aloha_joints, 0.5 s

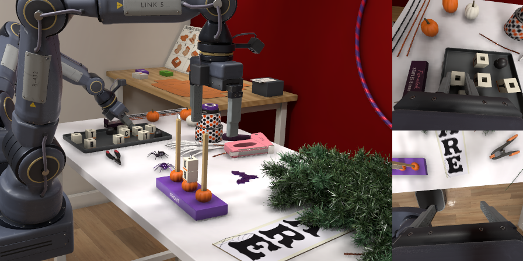R joints -3 1 -36 75 -16 93 -36, 321 -500 303, 0 0 -100, 0 -100 0, 110. L joints 53 44 37 86 -58 19 8, 610 453 26, 64 1 -77, 2 -100 0, 30. Torso joints 504. Base. Camera -254 -1316 571, 53 80 -27, 84 -54 3
[0.932, 0.760, 0.640, 1.503, -1.012, 0.326, 0.146, 0.27, -0.046, 0.021, -0.633, 1.307, -0.278, 1.617, -0.627, 1.00, 0.504, 0.000, 0.000, 0.000]

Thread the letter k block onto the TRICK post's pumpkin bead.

[0.998, 0.733, 0.784, 1.472, -0.919, 0.448, -0.006, 0.22, -0.046, 0.020, -0.633, 1.307, -0.278, 1.617, -0.627, 1.00, 0.504, 0.000, 0.000, 0.000]
